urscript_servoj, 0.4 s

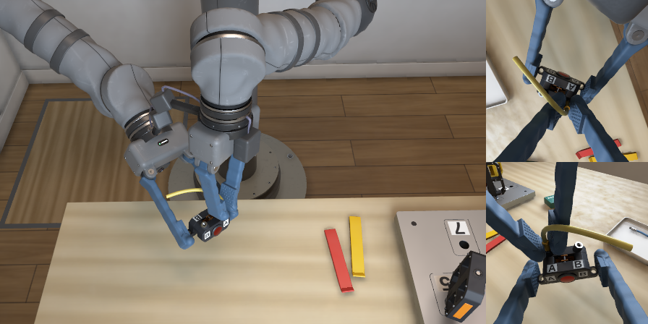R joints 83 26 -115 88 0 -26 97, 695 24 86, 68 59 -44, 71 -68 19, 72. L joints 61 1 -37 64 78 -130 141, 686 50 126, 19 -5 -98, -84 50 -19, 6. Camera 1055 113 698, -62 -5 -78, -6 100 -2
servoj([1.4411, 0.4457, -2.0125, 1.5390, -0.0074, -0.4539, 1.6863]) # right
rq_move(107) # right
servoj([1.0572, 0.0227, -0.6426, 1.1198, 1.3685, -2.2627, 2.4545]) # left
rq_move(243) # left

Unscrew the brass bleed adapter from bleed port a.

servoj([1.4401, 0.4467, -2.0114, 1.5399, -0.0103, -0.4551, 1.6856]) # right
rq_move(127) # right
servoj([1.0420, 0.0051, -0.6005, 1.1241, 1.3387, -2.2831, 2.8465]) # left
rq_move(213) # left
